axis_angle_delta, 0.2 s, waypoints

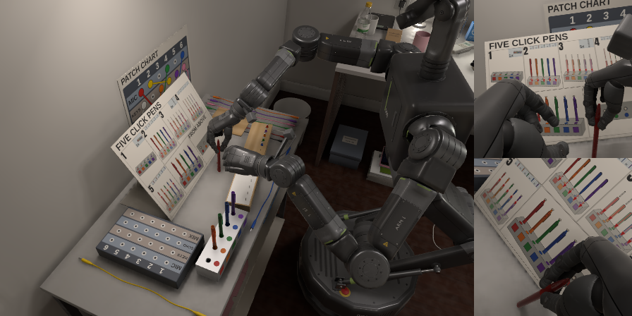R 620 54 881, 4 15 -99, 97 21 7, 0, tips 15 39 125, 24 55 126, 6 53 125, -10 42 58, -22 42 53. L 554 156 942, 33 -58 -75, -92 -1 -40, 11, tips 15 -28 124, 16 -65 126, 7 -43 74, -10 -40 66, -22 -39 59. Base. Camera 441 916 1695, 10 -71 -70, -99 -14 0

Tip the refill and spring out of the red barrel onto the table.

right position: -0.1 -0.1 -0.1; rotation: 0.97 0.06 -0.24 2.1; gripper: 0.0; thumb: 0.1 0.8 -0.2; index: -0.1 -0.6 -0.2; middle: 0.0 -0.3 -0.1; ring: 0.0 -0.1 0.0; little: 0.1 -0.1 0.1
left position: 0.0 0.0 0.0; gripper: 1.1; thumb: 0.0 0.0 0.0; index: 0.0 0.0 0.0; middle: 0.0 0.0 0.0; ring: 0.0 0.0 -0.1; little: 0.0 0.0 0.0
